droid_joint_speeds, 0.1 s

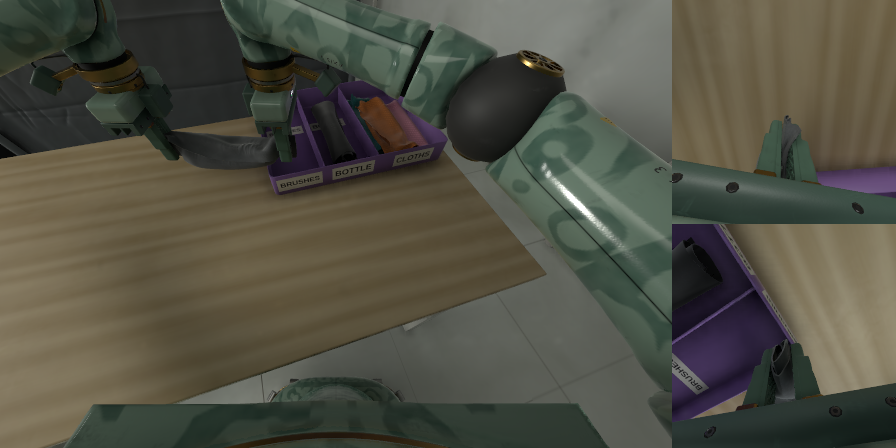R joints 109 -10 -78 56 129 -124 20, 570 92 114, -1 2 -100, -100 2 1, 17. L joints 112 54 -85 95 135 -122 -7, 569 309 115, 1 0 -100, 100 -2 1, 7. Torso joints 165. Base. Head 0 57. Camera 220 0 401, 54 0 -84, 0 -100 0

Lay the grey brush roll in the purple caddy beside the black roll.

[-0.01, 0.01, 0.01, -0.01, -0.01, 0.00, -0.03, 0.92, 0.00, -0.03, -0.01, -0.03, 0.00, 0.00, 0.00, 0.93, 0.000, 0.008, -0.034, -0.07, 0.00, 0.00]
